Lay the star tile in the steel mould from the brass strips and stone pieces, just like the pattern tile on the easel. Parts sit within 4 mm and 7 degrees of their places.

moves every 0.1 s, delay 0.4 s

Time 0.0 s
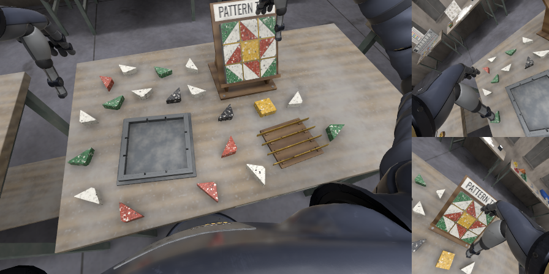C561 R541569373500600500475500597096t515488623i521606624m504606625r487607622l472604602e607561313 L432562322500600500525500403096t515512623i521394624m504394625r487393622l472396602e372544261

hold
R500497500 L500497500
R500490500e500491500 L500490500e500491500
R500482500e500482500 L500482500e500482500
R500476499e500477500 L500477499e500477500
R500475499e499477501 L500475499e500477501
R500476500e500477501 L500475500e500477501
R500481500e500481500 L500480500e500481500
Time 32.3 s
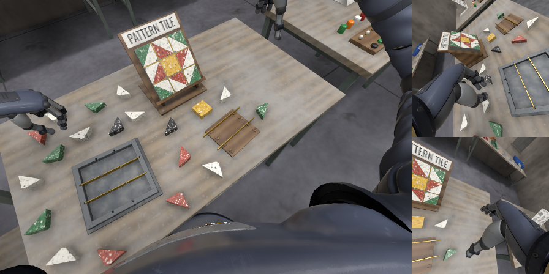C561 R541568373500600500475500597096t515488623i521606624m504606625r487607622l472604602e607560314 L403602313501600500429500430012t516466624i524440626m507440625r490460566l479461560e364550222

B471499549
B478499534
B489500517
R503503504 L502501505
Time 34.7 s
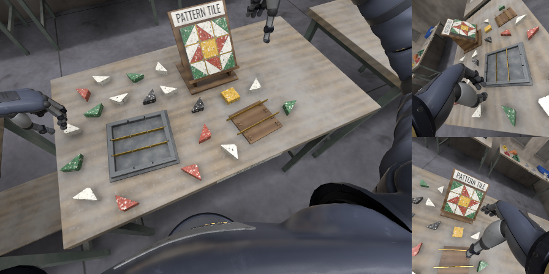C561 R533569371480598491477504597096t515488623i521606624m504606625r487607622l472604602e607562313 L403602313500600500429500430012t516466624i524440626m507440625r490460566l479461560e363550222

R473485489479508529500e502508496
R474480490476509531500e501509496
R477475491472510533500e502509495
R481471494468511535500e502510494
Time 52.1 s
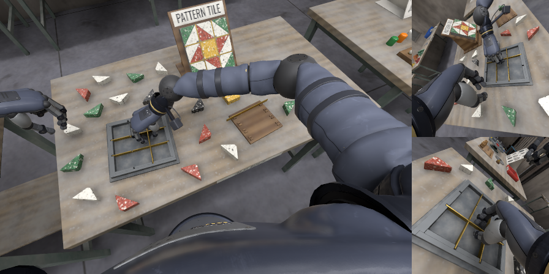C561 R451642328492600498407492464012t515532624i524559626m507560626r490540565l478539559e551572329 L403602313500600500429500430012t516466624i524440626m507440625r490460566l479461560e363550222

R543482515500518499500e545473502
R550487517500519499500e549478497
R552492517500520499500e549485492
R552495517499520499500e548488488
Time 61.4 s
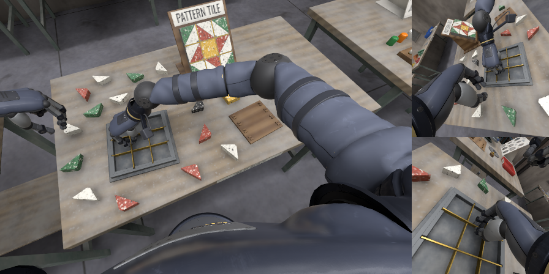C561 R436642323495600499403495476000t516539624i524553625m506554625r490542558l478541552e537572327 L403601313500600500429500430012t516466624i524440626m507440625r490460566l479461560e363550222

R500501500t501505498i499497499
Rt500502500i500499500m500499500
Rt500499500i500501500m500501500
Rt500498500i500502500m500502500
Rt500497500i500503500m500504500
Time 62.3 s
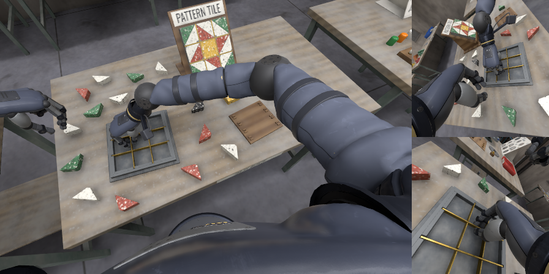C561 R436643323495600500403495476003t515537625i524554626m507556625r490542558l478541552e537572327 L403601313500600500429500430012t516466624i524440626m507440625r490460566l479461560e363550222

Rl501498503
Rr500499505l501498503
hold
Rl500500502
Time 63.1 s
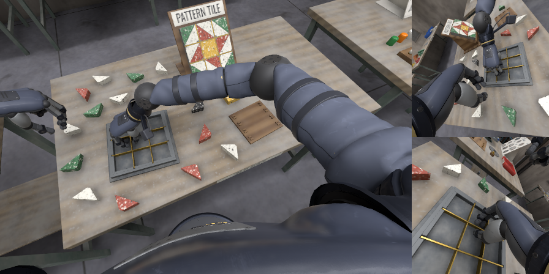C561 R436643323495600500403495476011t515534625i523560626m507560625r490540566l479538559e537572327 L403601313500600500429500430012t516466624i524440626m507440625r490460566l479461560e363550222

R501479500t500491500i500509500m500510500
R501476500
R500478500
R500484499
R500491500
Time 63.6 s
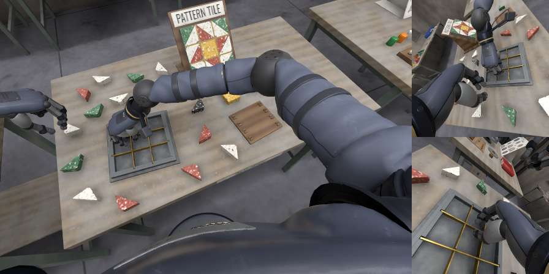C561 R436639323495600500403495476015t515532625i523562626m507562625r490540566l479539559e537570328 L403602313500600500429500430012t516466624i524440626m507440625r490460566l479461560e363550222

hold
hold
hold
Rt500498500i500502500m500499500
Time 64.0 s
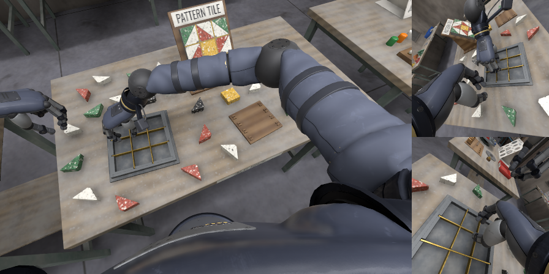C561 R436631323495600500403495476029t515525625i524569626m507569625r490540566l479539559e538565330 L403602313500600500429500430012t516466624i524440626m507440625r490460566l479461560e363550222

Rt500491501i499511502m499491494
Rt499478502i496524502m498478478
Rt500470499i494528499m499478463
Rt500473497i494523496m502488462
Ri496513496m502496477
Ri497506498m500497490
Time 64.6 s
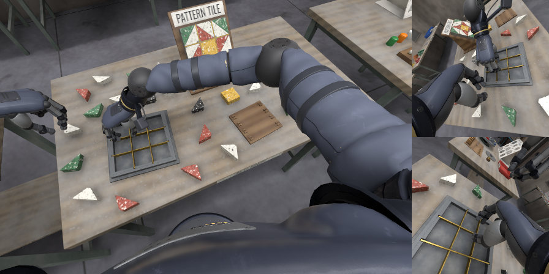C561 R436631323495600500403495476036t515519626i523577627m505563621r490540566l479539559e538565330 L403602313500600500429500430012t516466624i524440626m507440625r490460566l479461560e363550222

Rm500499494
hold
Rt500504501i500498500
R503499499500497500500t500515502i500490502
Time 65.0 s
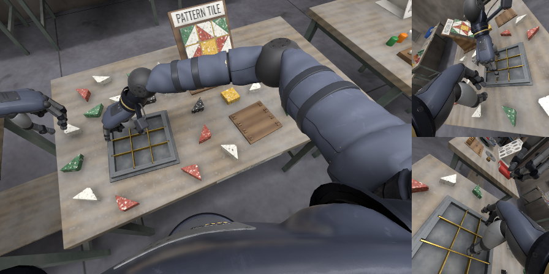C561 R436631323495600500403495476070t515489623i516605624m506544579r490540566l479539559e538565330 L403602313500600500429500430012t516466624i524440626m507440625r490460566l479461560e363550222

R508498496500492499500t500517499i500488502
R517497493500488499500t500514495i500491500
R526497490500486499500t500511488
R535497485500486499500t501510485i500499497e527497504
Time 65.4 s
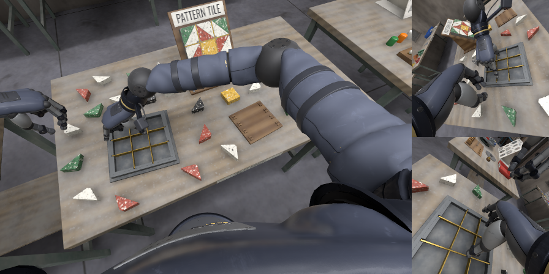C561 R436631323495600500403495476070t515489623i515605624m506544575r490540566l479539559e538565330 L403602313500600500429500430012t516466624i524440626m507440625r490460566l479461560e363550222

R542497482500486499500t501510488i500494489e533496504
R546498480500486499500t501505493i501489482e536498502
R547500480500485499500t500503498i501490485e536499500
R547502480500485499500t500503499i500496497
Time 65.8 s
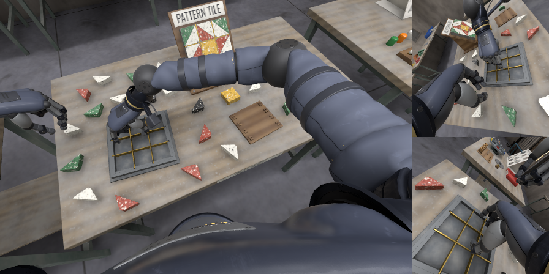C561 R443630320497600499408497461043t515509618i515589627m506544574r490540566l479539560e543566330 L403602313500600500429500430012t516466624i524440626m507440625r490460566l479461560e364550222

R547505480500486499500t500505499i499501504m500500498r500500499l500500499
R546510480500486499500t500501500i500498498m500499500r499500500l501500500
R544515480500485499500i501499495
R538518483500485498500i501499496m500500501r500500501l500500501e520505494
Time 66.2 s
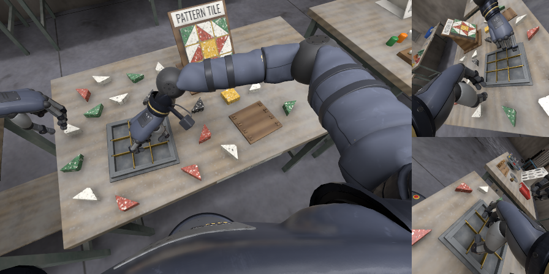C561 R462629312498600500419498442028t516518607i516578610m506544574r490540566l479539560e558564331 L403602313500600500429500430012t516466624i524440626m507440625r490460566l479461560e363550222

R529521487500486498500i500498499e511504496
R517518493500487499500t500501500i500496500m500500499r500500499l500500499
R509514497500488499500t500499500i500499500r500500499l500500499
R503508499500491499500t501500500i500499500m501500500r499500500l501500500
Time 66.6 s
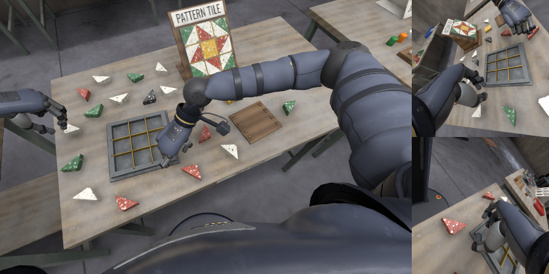C561 R482633304498600500433499425024t516520606i516576608m506543574r490540566l479539559e573567329 L403602313500600500429500430012t516466624i524440626m507440625r490460566l479461560e363550222

R501503499m500500501r500500501l500500501
hold
hold
Ri500501500
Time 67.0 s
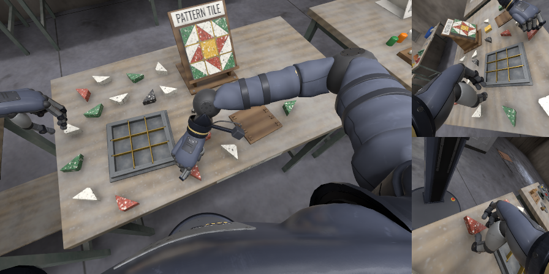C561 R491640300500600500450500414023t516520606i516574608m506543574r490540565l479539559e576569327 L403602313500600500429500430012t516466624i524440626m507440625r490460566l479461560e363550222

hold
Rt499500500
R499503500
R499508499t500502500i500498500
R499511498m500500499l501500499
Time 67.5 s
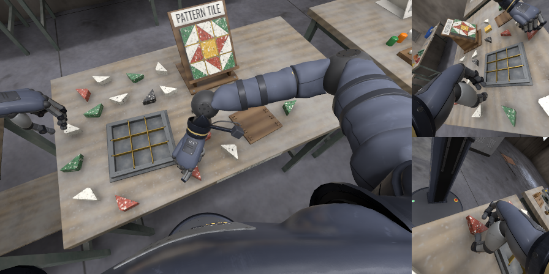C561 R492641300500600500453500412023t517520606i516574608m506543575r490540566l478539560e575569328 L403602313500600500429500430012t516466624i524440626m507440625r490460566l479461560e363550222

R500511499t500501500i500499500m500501500l501500500
R500507499t500502499i500498499m500500499r500500499
Rt500501500i500499500m500500501r500500499
R500500500t500499500r500500499
Rt500500501i500499500r500500501
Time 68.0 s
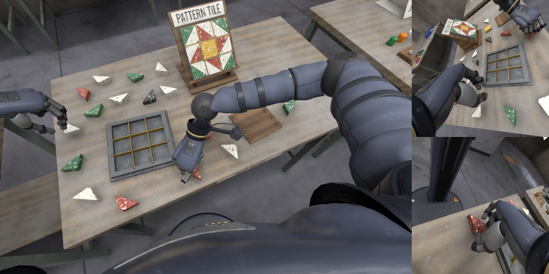C561 R491644300500600500453500412022t517521606i517573608m506543574r490540566l479539560e574571327 L403602313500600500429500430012t516466624i524440626m507440625r490460566l479461560e363550222

Rt501504500i501495500r500500501
Rm500500499
Rt501504500i500498501
Rt500502499i500498499r500500499l500500499
Rt500503498i500497498m500500498r500500497l500500498
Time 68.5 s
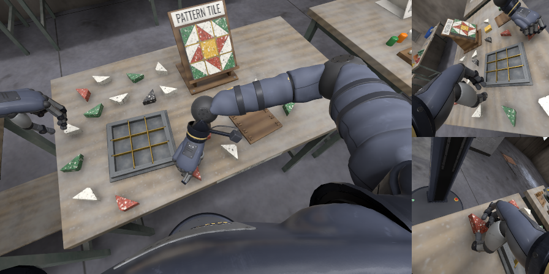C561 R491646299500600500453500412020t516522607i517571607m506543575r490540566l479539560e574572327 L403602313500600500429500430012t516466624i524440626m507440625r490460566l479461560e363550222

Rt500504498i501495498m500500497
Rm500500497r500500497l500500498
Rt500505499m500500497r500501498l500501498
Ri501494498m500500497r500501498l500501498
Rt500506498i501493498r500501498l500501498
hold
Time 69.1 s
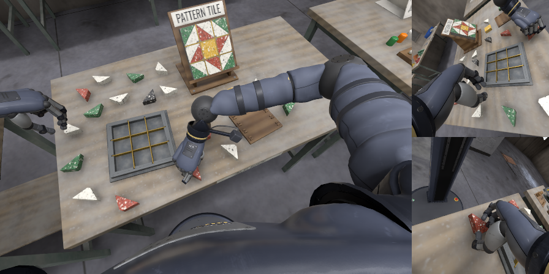C561 R491646299500600500453500412017t517524606i517569607m506544572r490540564l479539558e574572327 L403602313500600500429500430012t516466624i524440626m507440625r490460566l479461560e363550222

R500497500t500508498i501492497m500501498r500501498l500500498
R499491500
R494483502t501509497i502491496m500500498r500501498l500500498
R488476505
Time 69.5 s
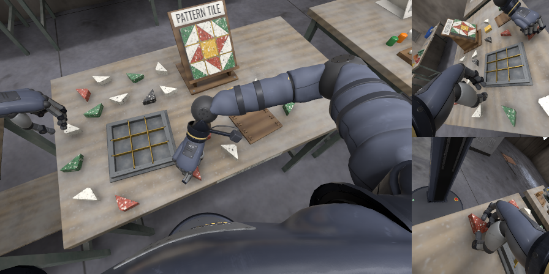C561 R491646299500600500453500412017t517524606i517569608m506544568r490541561l478540555e574572327 L403602313500600500429500430012t516466624i524440626m507440625r490460566l479461560e363550222

R478474508t501511496i502489496m500500498r499500498l500501499
R467475513e470488509
R459482515t501512496i501488495m500501498r500501498l500501499e460491508
R455489517
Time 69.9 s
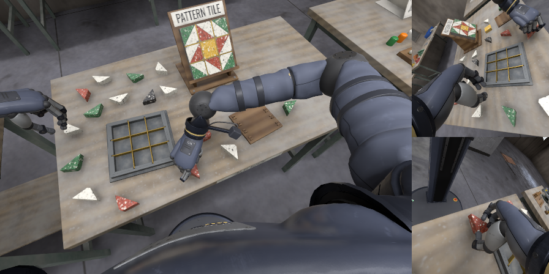C561 R489641300500600500453500412017t517524607i518569608m506544566r490542559l478540553e573570328 L403602313500600500429500430012t516466624i524440626m507440625r490460566l479461560e363550222

R454497517
R454502517500499500500
R459508515
R466513513e463506492
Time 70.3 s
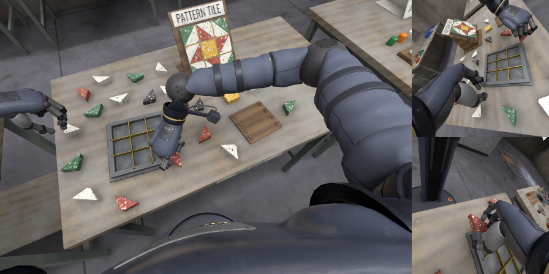C561 R472631307500600500453500412018t517524607i517569608m506545564r490543557l478542552e557566331 L403602313500600500429500430012t516466624i524440626m507440625r490460566l479461560e363550222

R477515509
R487514505501500501500
R495509502
R499503501
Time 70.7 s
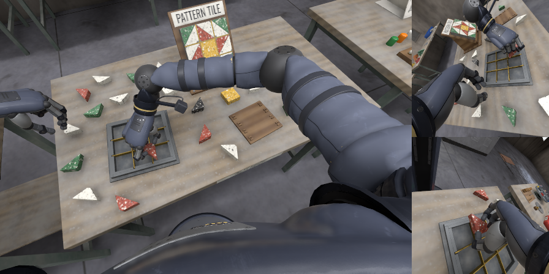C561 R454634313501600499453500411018t517524607i517568608m506545564r490543557l478542552e538569328 L403602313500600500429500430012t516466624i524440626m507440625r490460566l479461560e364550222

hold
R500500500
hold
R500502499499499498500
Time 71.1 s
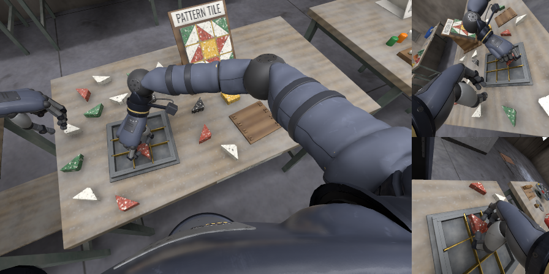C561 R450638315500600500453500411018t517524607i517568608m506545564r490543557l478542552e533571326 L403602313500600500429500430012t516466624i524440626m507440625r490460566l479461560e363550222

R500504497498498496500
R500505497499498497500
R500506499
R500507500
R501508502t500511496i502490496m500500499r500500499l500500499
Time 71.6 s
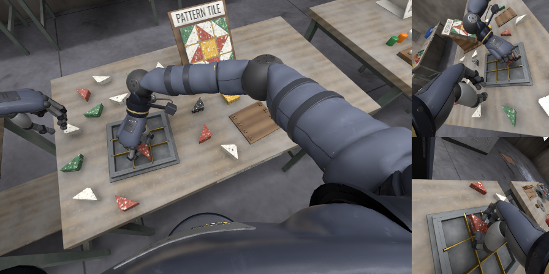C561 R450639314502600499454500411018t517524607i517568608m506545564r490543557l478542552e532572326 L403602313500600500429500430012t516466624i524440626m507440625r490460566l479461560e363550222

R501507502t500505498i501495498
R501504501t500499500i500501500m500500501r500500501l500500501
R500501500t500498500i500502500m500500501r500500501l500500501
Rt500496500i500503500
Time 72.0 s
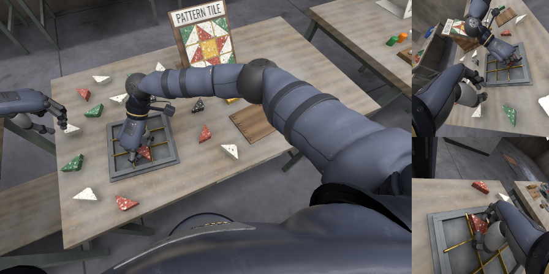C561 R450643314504600499456501410018t517524607i517569608m506545564r490543556l478542551e530574324 L403602313500600500429500430012t516466624i524440626m507440625r490460566l479461560e363550222

Ri499503500
Ri499503500m500499503r500499502l500500501
Rm500499506l501497503
R501496500t500501500m500499507r500497504l501499503
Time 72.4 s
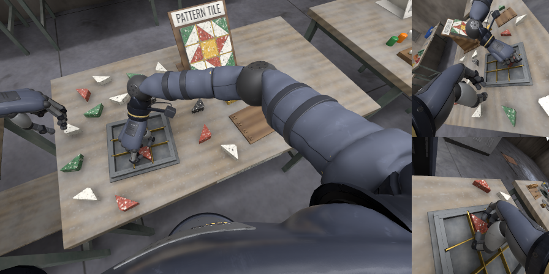C561 R450644314504600499456501410021t517522607i517571608m506545564r490543557l477542552e529574324 L403602313500600500429500430012t516466624i524440626m507440625r490460566l479461560e363550222

R501490500500502500500t499500500m500500506r500498504
R506483504500507500500m500500504r500498504l501500502
R514478510500511500500r500500502l500500502e526485512
R524477518500514500500r500500502e537482514
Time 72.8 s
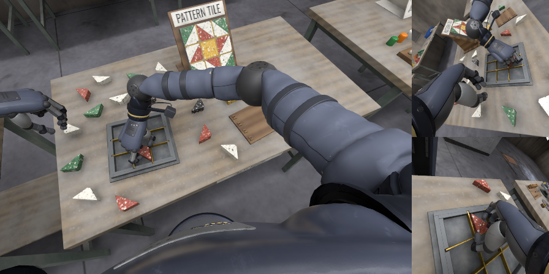C561 R450644314504600499456501410023t517520607i516573608m506544568r490542559l478540554e529574324 L403602313500600500429500430012t516466624i524440626m507440625r490460566l479461560e363550222

R534478524500516500500m500500501r500500502l500500502e547485512
R540483528499516501500e552489508
R542488530500516501500r500500502e551489504
R543492531500516500500l500500501
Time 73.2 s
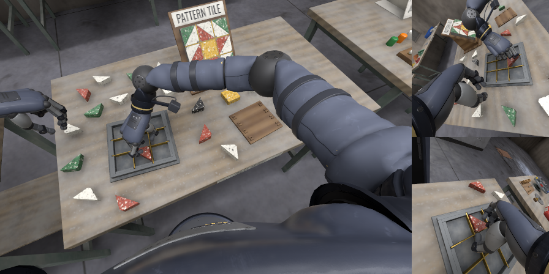C561 R456635319504600499443501418023t516520607i516573608m506544574r490540564l478540557e540568329 L403602313500600500429500430012t516466624i524440626m507440625r490460566l479461560e364550222

R543494531500516500500
R543495531500516500500l501499501
R544496531500516500500e540494492
R544498532500516500500e538493490
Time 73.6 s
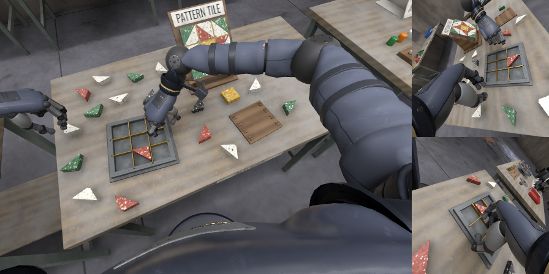C561 R474629332502600498424500435023t516520607i516573608m506544574r490540566l478540558e563564331 L403602313500600500429500430012t516466624i524440626m507440625r490460566l479461560e363550222

R543499532500515500500e534494489
R543499531501515500500e531495488
R543500531501516500500e529496487
R544501531500516500500e526497487
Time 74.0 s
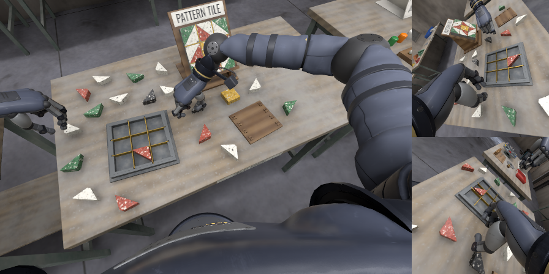C561 R493627346501600498410500456023t516520607i516573608m506544574r490540566l479539559e581561328 L403602313500600500429500430012t516466624i524440626m507440625r490460566l479461560e363550222

R544502532500516500500e522498488
R543503532501516500500
R543505531501516500500
R543506531501516499500
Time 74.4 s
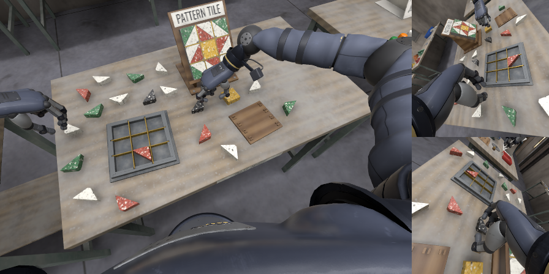C561 R512627360500600498402500478023t516520607i516573608m506544574r490540566l479539559e594560322 L403602313500600500429500430012t516466624i524440626m507440625r490460566l479461560e363550222

R542506531501516499500
R542510530500516500500e507501494
R540514530501516500500e503503497
R535518526501516500500e500507499
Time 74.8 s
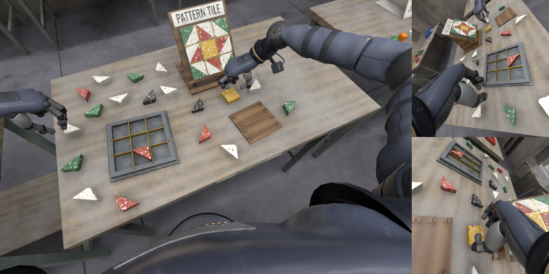C561 R531629374500600499400500503023t516520607i516573608m506544574r490540566l479539559e602560318 L403602313500600500429500430012t516466624i524440626m507440625r490460566l479461560e363550222

R527521519501515500500
R517518512501514499500
R509514506501513499500
R503508502501509500500
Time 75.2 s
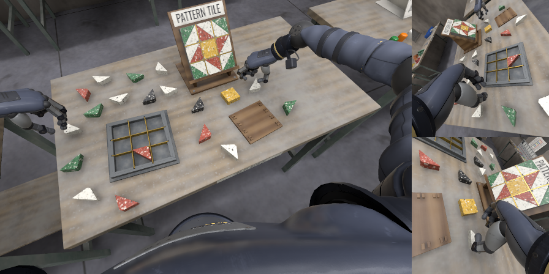C561 R546633386500600499403500524023t516520607i516573608m506544574r490540566l479539559e603561316 L403602313500600500429500430012t516466624i524440626m507440625r490460566l479461560e363550222

R500503500500504500500
hold
hold
R499505499
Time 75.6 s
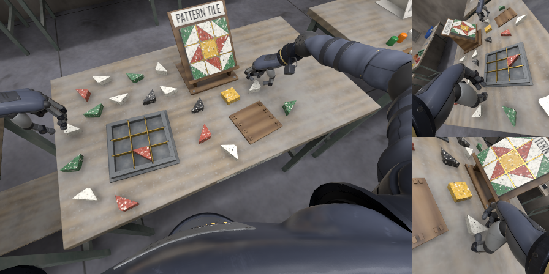C561 R553641391500600500410500544023t516520607i516573608m506544574r490540566l479539559e604564315 L403602313500600500429500430012t516466624i524440626m507440625r490460566l479461560e363550222

R499510498500501500500t500501499i500499499
R499511499t501504499i501497499m500500499r500501499
R500509500t500501500i500499500m500499500r500501500
R500506500m500500501
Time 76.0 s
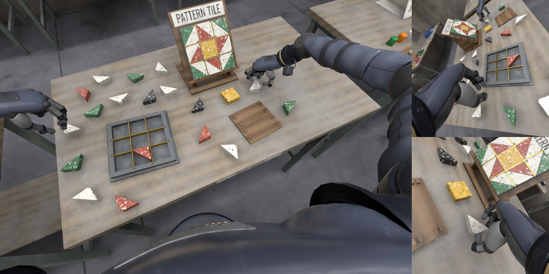C561 R553641391500600500411500545023t516520607i516573608m506544574r490540566l479539559e604564315 L403602313500600500429500430012t516466624i524440626m507440625r490460566l479461560e363550222

Rt500499500m500500501
hold
Rt501504500i501496500
Rt501505500i501495500
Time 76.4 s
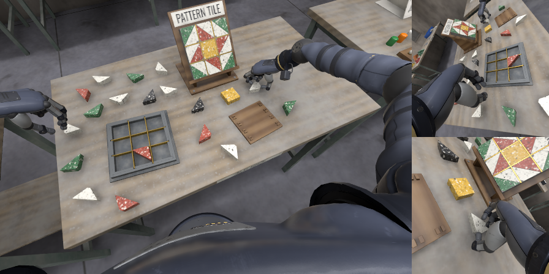C561 R553646390500600499411500546020t516522607i517572608m506543574r490540566l479539559e603567315 L403602313500600500429500430012t516466624i524440626m507440625r490460566l479461560e363550222

Ri501495500
Rt500500499i500498499m500500499
Rt500504498i501495497m500500497r500500498l500500498
Rt500508497i501492496r500500497
Rt500507498i501494497m500500497l500500497
